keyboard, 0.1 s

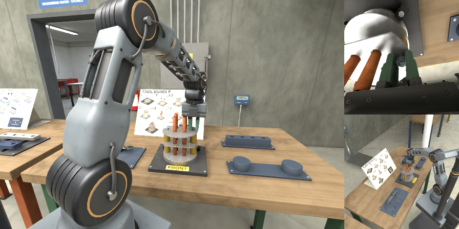R 87 234 612, 0 100 0, 97 0 -23, 16. Base. Camera 392, 0 28 96, 100 1 0

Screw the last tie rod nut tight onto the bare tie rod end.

> e1 z15
